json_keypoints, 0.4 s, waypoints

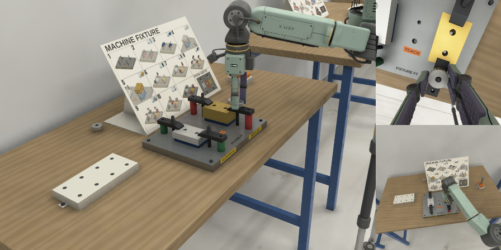R 435 506 104, 1 1 -100, 32 -95 0, 34. Base. Camera -125 1436 581, 56 -69 -45, -80 -60 -6
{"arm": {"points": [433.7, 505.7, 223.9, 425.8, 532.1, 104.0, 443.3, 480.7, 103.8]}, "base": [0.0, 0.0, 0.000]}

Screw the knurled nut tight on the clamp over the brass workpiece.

{"arm": {"points": [432.7, 506.0, 223.8, 446.7, 527.3, 103.9, 418.4, 485.5, 103.8]}, "base": [-0.1, 0.2, 0.000]}
